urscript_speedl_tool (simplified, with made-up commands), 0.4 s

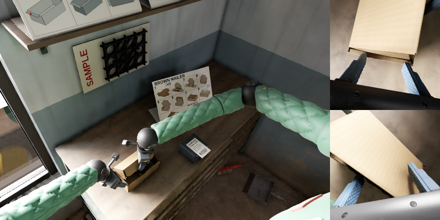R -57 908 590, -17 97 16, -16 -19 97, 87. L -150 952 501, 31 89 32, 71 0 -70, 70. Base. Camera 1026, 5 69 72, 100 -7 0

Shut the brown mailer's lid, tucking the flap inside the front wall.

right: speedl(in_tool([-0.012, -0.017, 0.050, 0.13, -0.09, 0.00]), a=5)
right: rq_move(55)
left: speedl(in_tool([0.000, 0.000, 0.000, 0.00, 0.00, 0.00]), a=5)
left: rq_move(93)
set_base([0.000, 0.000, 0.000])
